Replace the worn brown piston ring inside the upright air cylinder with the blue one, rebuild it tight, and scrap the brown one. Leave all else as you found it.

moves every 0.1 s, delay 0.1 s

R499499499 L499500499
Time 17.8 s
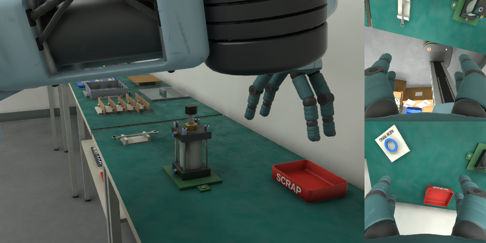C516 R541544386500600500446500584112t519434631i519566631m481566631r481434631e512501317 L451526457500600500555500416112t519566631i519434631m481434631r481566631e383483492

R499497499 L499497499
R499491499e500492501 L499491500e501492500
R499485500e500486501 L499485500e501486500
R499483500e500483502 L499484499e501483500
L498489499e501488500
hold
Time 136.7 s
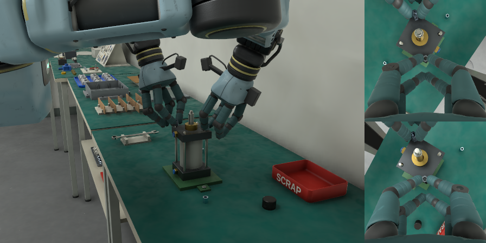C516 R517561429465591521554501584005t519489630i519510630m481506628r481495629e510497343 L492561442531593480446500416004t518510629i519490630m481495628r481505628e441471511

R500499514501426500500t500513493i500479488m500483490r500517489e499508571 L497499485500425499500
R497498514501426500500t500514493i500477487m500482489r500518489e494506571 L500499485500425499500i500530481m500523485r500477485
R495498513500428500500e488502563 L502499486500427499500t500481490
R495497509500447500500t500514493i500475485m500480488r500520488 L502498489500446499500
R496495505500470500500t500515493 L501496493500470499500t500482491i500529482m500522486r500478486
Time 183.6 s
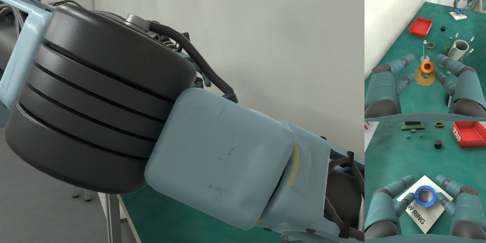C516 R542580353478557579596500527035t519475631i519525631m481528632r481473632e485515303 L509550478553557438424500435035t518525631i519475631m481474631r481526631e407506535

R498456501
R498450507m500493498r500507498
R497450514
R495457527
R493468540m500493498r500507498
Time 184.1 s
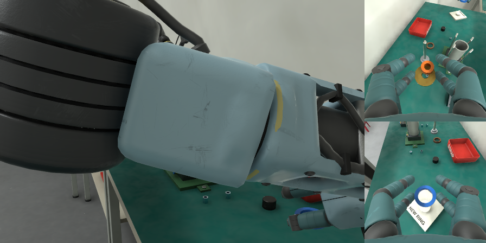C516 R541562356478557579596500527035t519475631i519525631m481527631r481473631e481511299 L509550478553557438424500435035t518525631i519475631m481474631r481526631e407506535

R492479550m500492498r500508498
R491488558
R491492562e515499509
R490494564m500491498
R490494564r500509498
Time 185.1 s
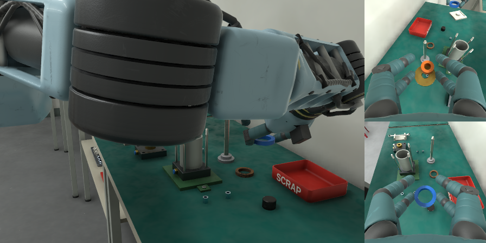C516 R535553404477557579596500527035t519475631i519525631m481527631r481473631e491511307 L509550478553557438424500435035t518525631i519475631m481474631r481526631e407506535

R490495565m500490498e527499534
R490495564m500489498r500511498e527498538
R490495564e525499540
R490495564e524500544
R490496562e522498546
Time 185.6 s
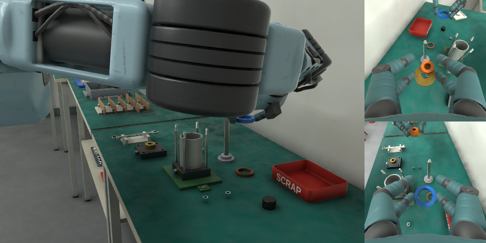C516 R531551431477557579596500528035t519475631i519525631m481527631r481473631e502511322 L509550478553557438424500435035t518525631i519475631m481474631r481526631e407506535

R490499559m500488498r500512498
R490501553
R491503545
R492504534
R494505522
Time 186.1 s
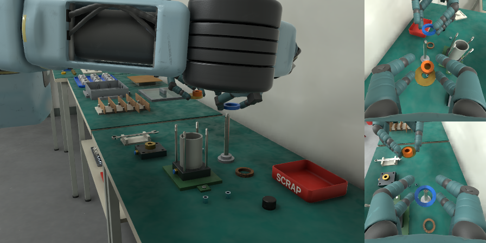C516 R528551454477557579596500528035t519475631i519525631m481527632r481473632e510510339 L509550478553557438424500435035t518525631i519475631m481474631r481526631e407506535

R496504513m500487497r500513497
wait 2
Rm500487496r500513496
hold
R499499499m500486496r500514496 Lm500520494
hold
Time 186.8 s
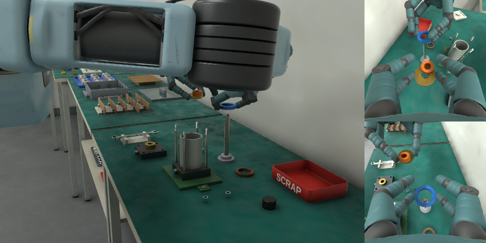C516 R526552459478557579596500527035t519475631i519525631m481527631r481473631e511511345 L509550478553557438424500435035t518525631i519475631m481474631r481526631e407506535

hold
R499499498 Lr500478493
R499499497
Rr500515496
Rm500485496
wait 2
R499501499
R499503499r500516495
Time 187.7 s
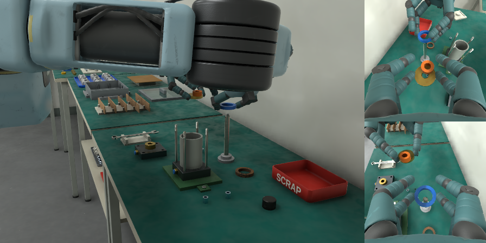C516 R526552459478557579596500527035t519475631i519525631m481527631r481473631e511511344 L509550478553557438424500435035t518525631i519475631m481474631r481526631e407506535

R500509499m500485495
R500516499
R500525498m500484495e499512503 Lm500521494
R499533498e499514505
R499537498
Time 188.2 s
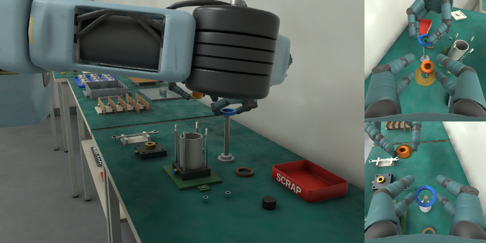C516 R527557459478557579596500527035t519475631i519525631m481527631r481474631e511514345 L509550478553557438424500435035t518525631i519475631m481474631r481526631e407506535

R499540499m500483495
R499541499r500516495 Lm500521493
R499540499 Lr500478492
R499536499500500499500
R499531499m500482495
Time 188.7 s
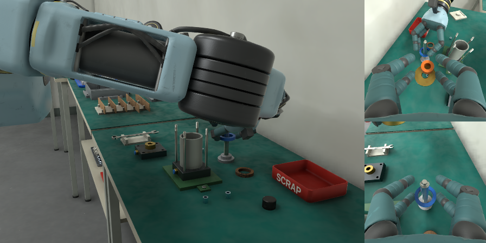C516 R527574458477557579596500527035t519475631i519525631m481527631r481474631e510522347 L509550478553557438424500435035t518525631i519475631m481474631r481526631e407506535

R499524499r500517495
R499518499
R499512499
R499507499t500494500i500506500m500488497r500511497 Lr500478493
R499503499t500488500i500512500m500495498r500504498
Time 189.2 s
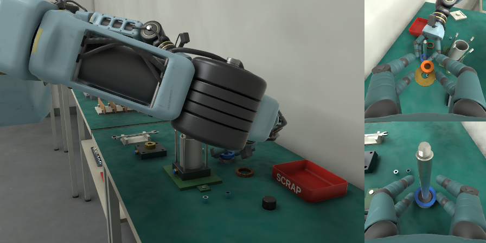C516 R527584458478557579596500527035t519475631i519525631m481527631r481474631e508528349 L509550478553557438424500435035t518525631i519475631m481474631r481526631e407506535

Rm500497498r500502498
Rt500494500i500507500m500498499r500501499
Rm500500499r500499499
Rm500502500r500498500
Rm500503500r500497500
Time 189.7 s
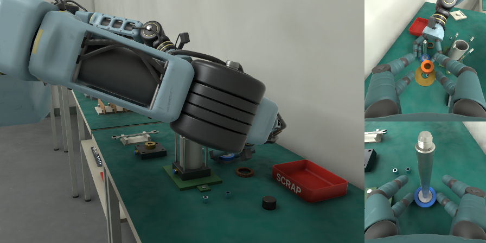C516 R527585458478557579596499527057t519463631i519536631m481528630r481471630e508529349 L509550478553557438424500435035t518525631i519475631m481474631r481526631e407506535

Rm500505501r500495501
Rm500507501r500493501
Rm500507501
hold
Rr500498500 Lm500522493
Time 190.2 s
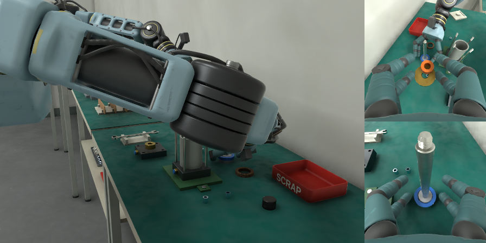C516 R527585458478557579596499527057t519463631i519537631m481535631r481465631e508529349 L509550478553557438424500435035t518525631i519475631m481474631r481526631e407506535

Lm500522492
hold
hold
R500497496 L501499497
R501494491 L504499494
R504488483e501491486 L508499489
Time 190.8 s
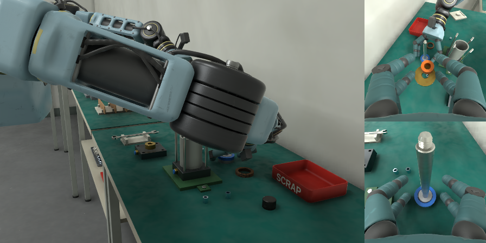C516 R527585458478557579596499527057t519463631i519537631m481537631r481463631e508529349 L509550478553557438424500435035t518525631i519475631m481474631r481526631e408506535

R506481475t500506500i500494500m500494500r500506500e501486479 L512499484
R510472467500499500500t500512500i500488500m500488500r500512500 L516501479
R511465462499497498500t500512500i500488500m500488500r500512500 L518502477501500500500
R513462462495490494500t500511500i500488500m500488500r500512500 L518503477
R513463465491482488500t500507498i500489497m500489497r500511497 L516504480
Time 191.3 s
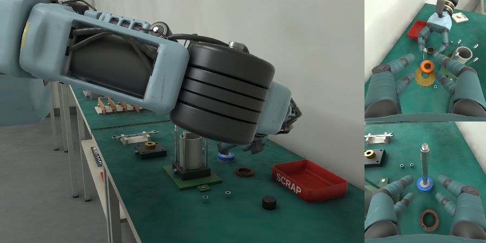C516 R530575446478558578596498529036t519475631i519526631m481527631r481473631e508523339 L515551471553558438424500435035t518525631i519475631m481474631r481526631e415505534

R515467471486472482500t500504500i500496500m500495500r500504500 L512504485
R516470475482465476500t500508498i500488497m500488497r500511497 L508503490
R516471478479460473500t500516494i500478491m500477491r500522491e511465533
R516472478477458471500t500503499i500495499m500495499r500505499e509461537 L501500497
R516472478477457470500t500493502i500508503m500509503r500492503 Le502498499
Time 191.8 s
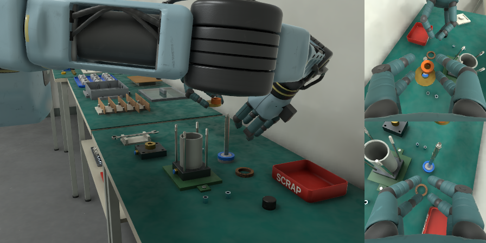C516 R537563434470580551572484568002t519490627i519507626m481507627r481492626e510511341 L520552465553558438424500435035t518525631i519475631m481474631r481526631e423505532

R515473478477457470500t500490504
R514473479478458471500
R513475480479461473500m500504501
R510480484482469478500
R507485488487477484500
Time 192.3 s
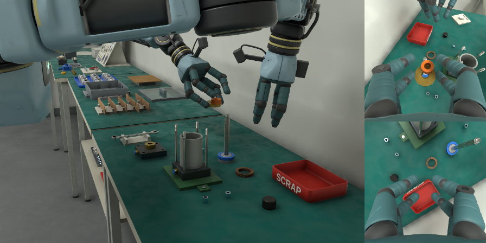C516 R543553425489599510515491598022t519480631i519519631m481520631r481480631e511497352 L520553465553558438424500435035t518525631i519475631m481474631r481526631e423504532

R504491492492487490500i500501500
Lr500477493
R500499498
Lm500522493
hold
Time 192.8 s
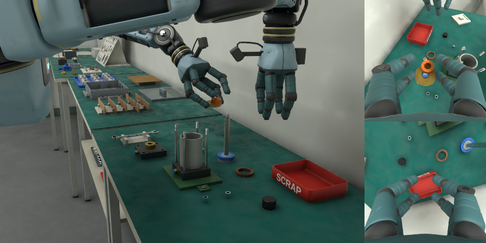C516 R545550422500600500499500600023t519480631i519520631m481520631r481480631e511493353 L520553465553558438424500435035t518525631i519475631m481475631r481526631e423504532

Lr500477492
hold
R499499500500500501500
R497500503501501502500
R493501507503503504500
R487503515506506508500 Lr500476492
R482505522508508511500
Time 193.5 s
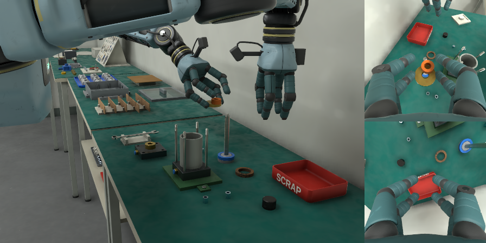C516 R544550423498600501500499600024t519480631i519520631m481520631r481480631e511493354 L520553465553558438424500435035t518525631i519475631m481475631r481526631e423504532

R478506528510510514500e502511512
R476507531512511516500e502512511 Lm500521493
R475507533513512517500
R475507533513512517500
R476507531511512515500
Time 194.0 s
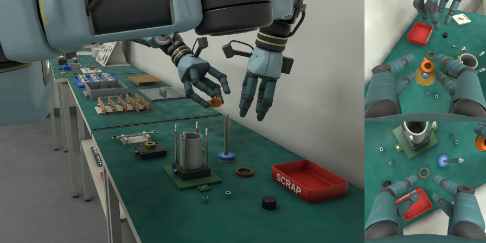C516 R536553435480597516515487598024t519480631i519520631m481520631r481480631e512498358 L520552465553558438424500435035t518525631i519475631m481475631r481526631e423504532

R478506529510510513500 Lr500476491
R482505525507507510500
R487504521505504506500
R491502515503502503500
R494501510
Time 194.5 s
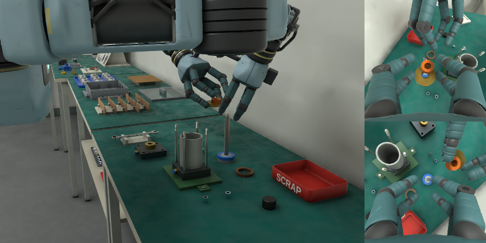C516 R527555448467589531531479593024t519480631i519520631m481520631r481480631e512504361 L520553465553558438424500435035t518525631i519475631m481474631r481526631e423504532

hold
R498500501
hold
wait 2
R499499500
R499499501
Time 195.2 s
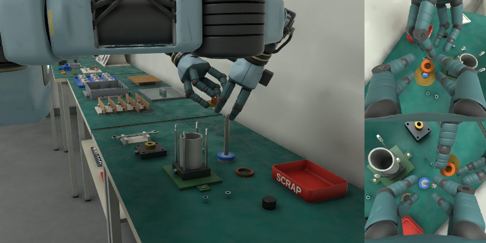C516 R526556450466588533532478592024t519480631i519520631m481520631r481480631e512505363 L520553465553558438424500435035t518525631i519475631m481474631r481526631e423504532

R498500503
R498500505
R497500506
R497499506
R497499505 Lm500522494
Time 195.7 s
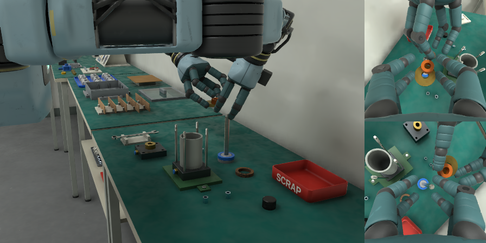C516 R526556452466588533532478592024t519480631i519520631m481520631r481480631e512505365 L520553465553558438424500435035t518525631i519475631m481474631r481526631e423504532

R497499504
R497500503
R498500502 Lm500523493
Lr500477492
hold
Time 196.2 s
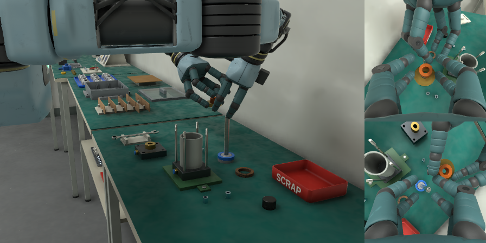C516 R525556454466588533532478592024t519480631i519520631m481520631r481480631e511505366 L520553465553558438424500435035t518525631i519475631m481474632r481525631e423504532

hold
R500499498502502498500e501496495 Lm500523492e501501499
R500499497504503495500
R501499497506505493500 Lm500524492
R501500498507505492500 Lr500477493
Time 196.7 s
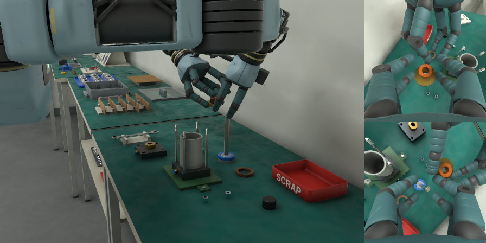C516 R525556454470588536533475591024t519480631i519520631m481520631r481480631e512504365 L520553466553558438424500435035t518525631i519475631m481474631r481525631e423504532

R500500499507505492500
R499500500506505492500
R497500502
R497499503 Lm500524491r500478492
R497499503
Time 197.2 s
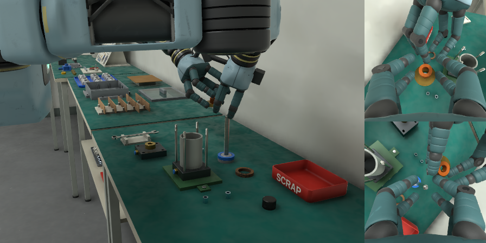C516 R525556455481588544536464586024t519480631i519520631m481520631r481480631e512503358 L520552465553558438424500435035t518525631i519475631m481474631r481525631e423504532

R497499502
hold
R498499500
hold
Lr500477492
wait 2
R499500500
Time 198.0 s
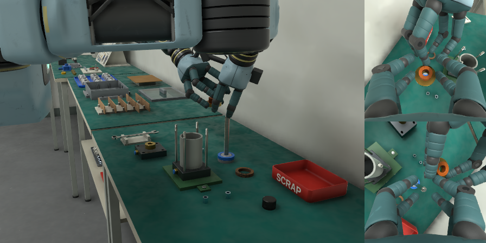C516 R525556456481588544536464586024t519480631i519520631m481520631r481480631e512503358 L520553465553558438424500435035t518525631i519475631m481475631r481526631e423504532

hold
R499500501
R499500500
R500499497
R501498493
R504496487500499499500
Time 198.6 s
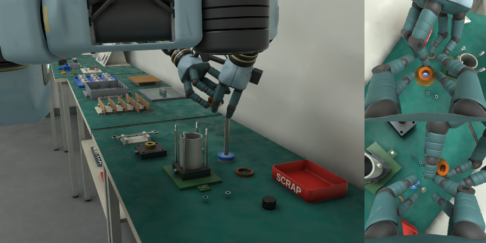C516 R525556456481588544536464586024t519480631i519520631m481520631r481480631e512503359 L520553466553558438424500435035t518525631i519475631m481475631r481526631e423504532

R507494481498498498500
R512493474495496497500
R516493468491493495500
R521492463487490492500e499484498
R524492461484488490500
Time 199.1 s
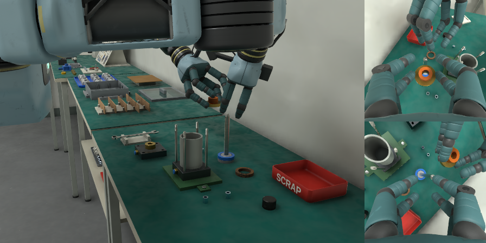C516 R530554447483591538530468590024t519480631i519520631m481520631r481480631e512502354 L520553465553558438424500435035t518525631i519475631m481475631r481526631e423504532

R525491459482486489500
R525492459481486488500
R525492459481486489500
R523493462483487489500 Lr500476491
R519494469486490491500
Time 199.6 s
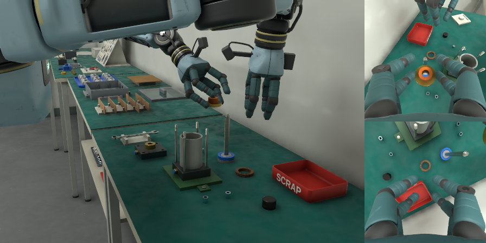C516 R540551430493599512508488599024t519480631i519520631m481520631r481480631e511495354 L520553465553558438424500435035t518525631i519475631m481475631r481526631e423505532

R513496478490493494500
R507497487493496496500
hold
hold
hold
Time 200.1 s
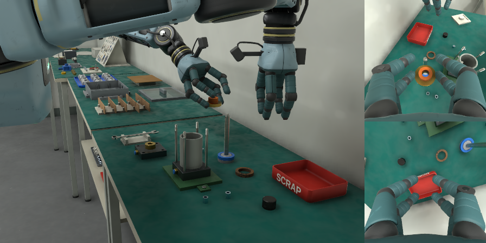C516 R545550422500600500499500600024t519480631i519520631m481520631r481480631e511493353 L520553465553558438424500435035t518525631i519475631m481474631r481526631e423505532

R499500499500500500500
hold
L500499498
L501499497
L504499494
L506499490m500523492
L510499486
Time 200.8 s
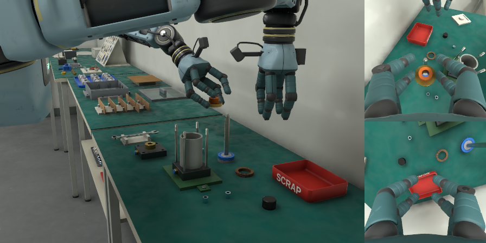C516 R545550422500600500499500600024t519480631i519520631m481520631r481480631e511493354 L521552465553558438424500435035t518525631i519475631m481474631r481526631e424504532

L512499483
L513500483
R499499499 L513501484
L510501486
L507502490
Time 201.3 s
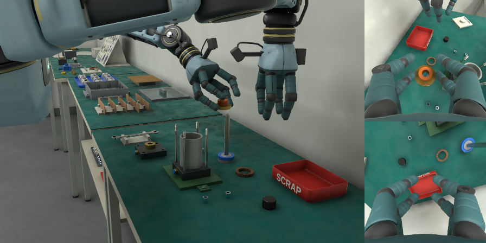C516 R545550422500600500499500600024t519480631i519520631m481520631r481480631e511493354 L526553459553558438424500435035t518525631i519475631m481474631r481526631e431504529

L504502493
L501502497
hold
L499501499
hold
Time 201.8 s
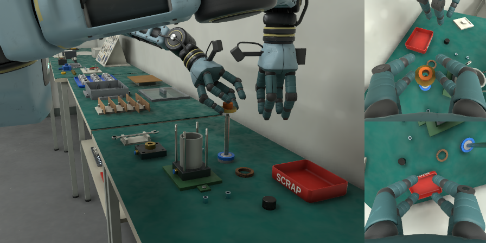C516 R545550422500600500499500600024t519480631i519520631m481520631r481480631e511493354 L528554456553558438424500435035t518525631i519475631m481474631r481526631e434504527

hold
hold
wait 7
Lr500476490
hold
hold
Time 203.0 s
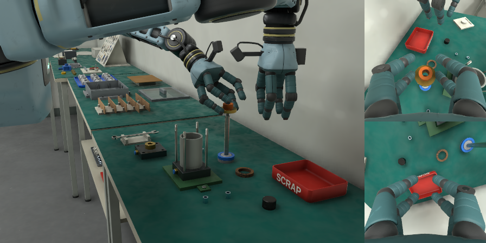C516 R545550422500600500499500600024t519480631i519520631m481520631r481480631e511493354 L528554456553558438424500435035t518525631i519475631m481474631r481526631e434504527

L499501500
L499504500r500476491
L499508500
L498512499
L499516499e504507498
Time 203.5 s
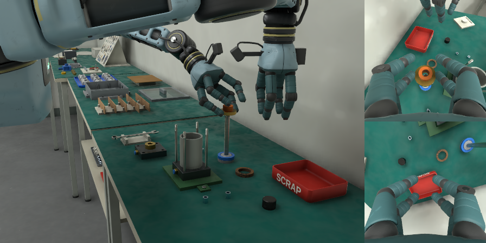C516 R545550422500600500499500600024t519480631i519520631m481520631r481480631e511493354 L528556456553558438424500435035t518525631i519475631m481474631r481526631e434505527

L499519499e504506498
Re500498503 L499525499
L499530499r500476492
L499535500
L498538500r500475492
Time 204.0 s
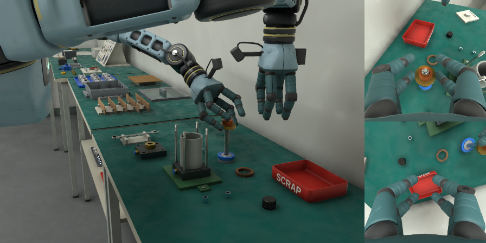C516 R545550422500600500499500600024t519480631i519520631m481520631r481480631e511492354 L528566456553558438424500435035t518525631i519475631m481474631r481526631e436508526

L498536500
L498532499
L499524499
L499518499
L499512500
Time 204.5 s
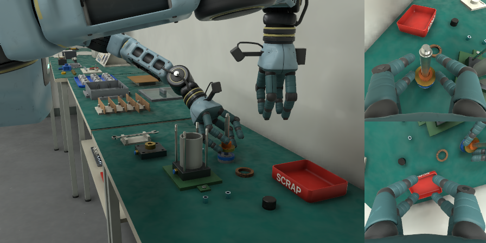C516 R545550422500600500499500600024t519480631i519520631m481520631r481480631e511492354 L528580456553558438424500435035t518525631i519475631m481474631r481526631e437517525

L499507500t500506500i500494500m500517494r500480494
Lt500512500i500488500m500510496r500488496
L499501499m500508496r500490496
Lm500506497r500492497
Lm500505498r500494498
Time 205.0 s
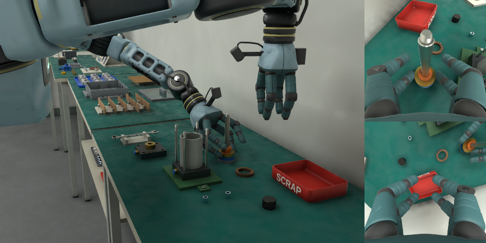C516 R545550422500600500499500600024t519480631i519520631m481520631r481480631e511492354 L528582456553558438424500435055t518536632i519465631m481473630r481526630e437520524

Lm500503499r500496499
L499499500m500502499r500498499
Lm500500499r500500499
Lm500498500r500502500
Lm500497501r500503500
Lm500495501r500504500
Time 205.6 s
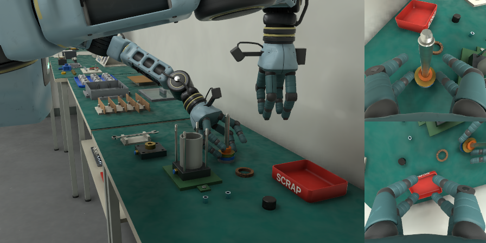C516 R545550422500600500499500600024t519480631i519520631m481520631r481480631e511492354 L528582456553558438424500435058t518537631i519463631m481471629r481528630e437520524

Lm500493502r500507501
Lm500494501r500507501
Lm500495501r500506501
hold
hold
